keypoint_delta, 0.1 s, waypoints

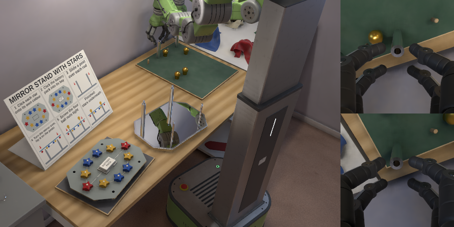R 119 1062 2000, 1 100 0, -87 1 -50, 31, tips 18 -23 146, 18 24 146, -18 23 147, -18 -24 147. L 22 1063 1873, 0 100 0, -87 0 -49, 31, tips 18 24 147, 18 -24 147, -18 -23 147, -18 24 146. Base. Camera 1172, 5 64 77, 100 -8 0

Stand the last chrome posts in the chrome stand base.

R502510501501501500494500495t500500500i500500500m500500500r500500500 L501510499495500499502500504t500500500i500500500m500500500r500500500 B500500500
